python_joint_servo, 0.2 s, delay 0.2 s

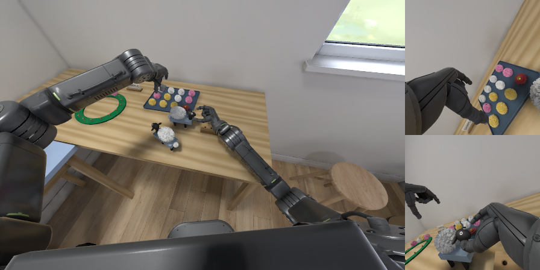R joints 18 21 -33 105 6 -22 92, 575 -16 95, 40 88 -25, 91 -35 23, 27, tips 13 12 104, 13 67 106, 6 37 62, -8 34 55, -18 33 50. L joints 87 36 -82 91 45 -60 30, 671 130 190, 37 20 -91, -85 47 -24, 49, tips 12 3 105, 12 -81 106, 5 -36 62, -8 -34 56, -18 -33 50. Torso joints 635. Base. Camera 128 -5 518, 61 -5 -79, -8 -100 0
right.servo_j([0.307, 0.371, -0.579, 1.838, 0.105, -0.385, 1.606])
right.gripper.move(0.027)
right.move_thumb(0.013, 0.012, 0.104)
right.move_index(0.013, 0.067, 0.106)
right.move_middle(0.006, 0.037, 0.062)
right.move_ring(-0.008, 0.034, 0.055)
right.move_little(-0.018, 0.033, 0.050)
left.servo_j([1.510, 0.637, -1.429, 1.591, 0.783, -1.041, 0.531])
left.gripper.move(0.049)
left.move_thumb(0.012, 0.003, 0.105)
left.move_index(0.012, -0.081, 0.106)
left.move_middle(0.005, -0.036, 0.062)
left.move_ring(-0.008, -0.034, 0.056)
left.move_little(-0.018, -0.033, 0.050)
torso.move(0.635)
base.move(0.000, 0.000, 0.000)

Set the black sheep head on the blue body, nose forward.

right.servo_j([0.320, 0.583, -0.520, 2.013, 0.265, -0.453, 1.648])
right.gripper.move(0.028)
right.move_little(-0.017, 0.033, 0.049)
left.move_little(-0.018, -0.033, 0.049)
